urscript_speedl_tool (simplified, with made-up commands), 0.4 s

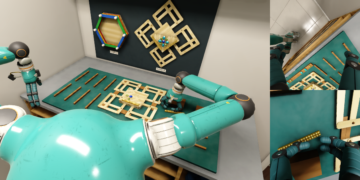R 218 684 725, -15 99 9, -84 -17 51, 23, tips 0 -21 129, 12 20 131, -12 20 130. L -477 526 650, 0 100 1, -31 -1 95, 126, tips 0 88 138, 12 -86 139, -12 -87 139. Base. Camera 1507, 1 60 80, 100 -2 0

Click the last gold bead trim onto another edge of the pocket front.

right: speedl(in_tool([0.046, -0.004, 0.001, 0.00, 0.00, 0.00]), a=5)
right: rq_move(207)
right: set_thumb([0.000, 0.000, 0.000])
right: set_index([0.000, 0.000, 0.000])
right: set_middle([0.000, 0.000, 0.000])
left: speedl(in_tool([0.000, 0.000, 0.000, 0.00, 0.00, 0.00]), a=5)
left: rq_move(0)
left: set_thumb([0.000, 0.000, 0.000])
left: set_index([0.000, 0.000, 0.000])
left: set_middle([0.000, 0.000, 0.000])
set_base([0.000, 0.000, 0.000])
